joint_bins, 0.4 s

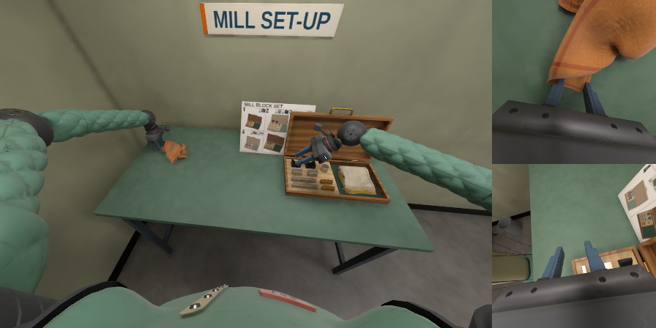R joints 53 65 -63 122 100 -55 -40, 639 -190 1087, 6 70 -71, 100 -9 0, 40. L joints 85 48 -118 59 104 -61 -86, 910 594 880, 0 0 -100, -100 7 0, 37. Torso joints 827. Base. Head 3 47. Camera 144 5 1585, 67 4 -74, 5 -100 0

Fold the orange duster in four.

128 128 128 128 128 128 128 92 128 128 128 128 128 128 127 85 128 128 128 128 128 128
